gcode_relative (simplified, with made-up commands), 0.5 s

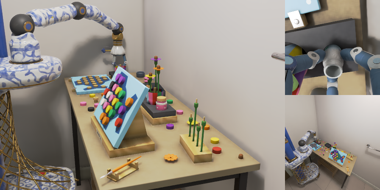R 594 341 50, -2 1 -100, 68 74 -1, 25, tips 0 -20 146, 19 11 146, -17 10 146. Base. Camera 136 -1714 535, 28 91 -30, 96 -29 -1

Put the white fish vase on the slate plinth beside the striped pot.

G91 G1 X0.0 Y0.0 Z0.0 A0.0 B0.0 C0.0 S28.3
M100 (thumb) 0.0 -12.9 5.2
M100 (index) 16.8 10.9 8.4
M100 (middle) -17.7 9.9 8.8
